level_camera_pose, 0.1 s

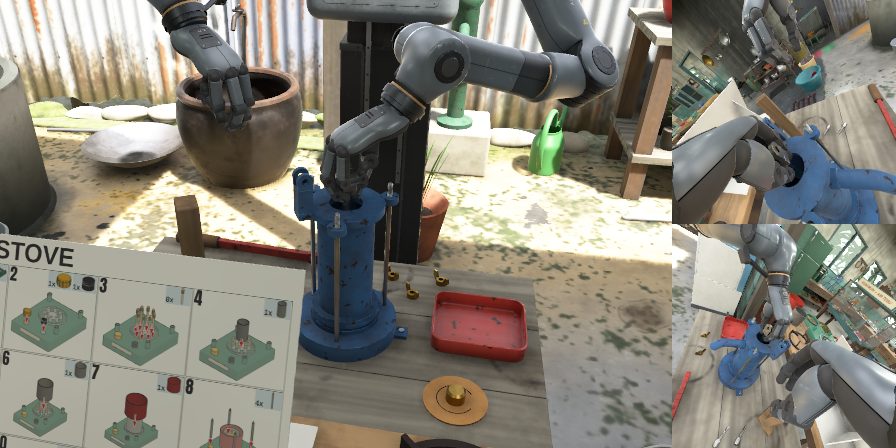R -161 342 885, 1 100 0, 69 0 -73, 23, tips 17 27 123, 25 66 124, 6 67 124, -13 40 66. L 23 426 810, -5 100 -3, 95 5 31, 6, tips 17 -40 124, 25 -65 124, 6 -60 124, -13 -40 66. Base. Camera 685, 0 51 86, 100 0 0
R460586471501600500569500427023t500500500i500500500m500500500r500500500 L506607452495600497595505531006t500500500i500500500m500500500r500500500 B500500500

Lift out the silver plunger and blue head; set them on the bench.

L506606452495600497595506531000t505469483i499517494m500516492r500500498
